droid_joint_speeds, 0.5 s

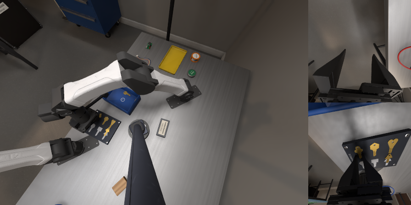R joints 80 48 58 66 82 -46, 153 165 25, -11 17 -98, -81 -59 -1, 15. L joints -91 24 79 78 87 9, 69 629 107, 5 -2 -100, -98 -18 -5, 75. Camera -110 -25 619, 32 -16 -93, -45 -89 0

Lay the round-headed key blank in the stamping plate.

[-0.04, -0.04, -0.32, 0.34, -0.06, -0.01, 0.31, 0.58, -0.08, 0.10, 0.05, -0.04, 0.34, 0.52]
